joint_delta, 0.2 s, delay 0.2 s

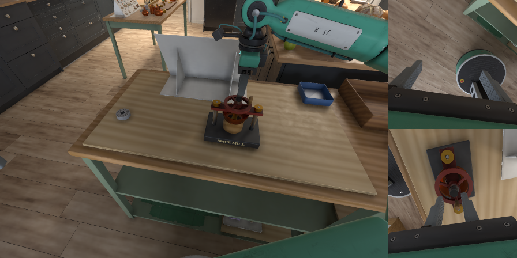R joints 105 50 -90 103 -78 99 -11, 564 -260 218, 0 0 -100, 91 -42 0, 33. L joints 98 81 -80 121 100 -104 42, 436 419 191, 0 0 -100, 0 -100 0, 110. Torso joints 533. Base. Camera 133 -16 525, 68 -15 -72, -21 -98 0

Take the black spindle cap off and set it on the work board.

R497502499502497497500500 B500500500
